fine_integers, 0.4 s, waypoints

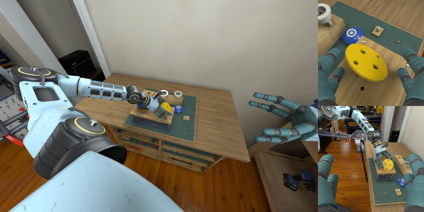R 445 -43 370, -30 94 -17, 95 32 8, 112, tips 19 -66 131, 19 66 131, -19 66 131, -19 -66 131. L 458 306 133, 61 -41 -68, -56 -83 -1, 93, tips 19 55 131, 19 -54 131, -19 -54 131, -19 55 131. Camera 114 53 610, 52 45 -73, 65 -76 0
44452,-4265,37033,-10256,-15276,-9646,11170,1860,-6584,13116,1857,6567,13122,-1857,6568,13122,-1857,-6568,13122,45821,30601,13254,25632,-7878,11307,9320,1856,5496,13120,1857,-5444,13129,-1857,-5442,13131,-1857,5491,13125

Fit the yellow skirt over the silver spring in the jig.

44483,-4255,37021,-10247,-15276,-9657,11170,1859,-6583,13117,1857,6567,13123,-1857,6567,13122,-1857,-6567,13122,47112,29375,13795,26200,-12973,6237,9369,1856,5519,13115,1857,-5483,13122,-1857,-5481,13124,-1857,5472,13115
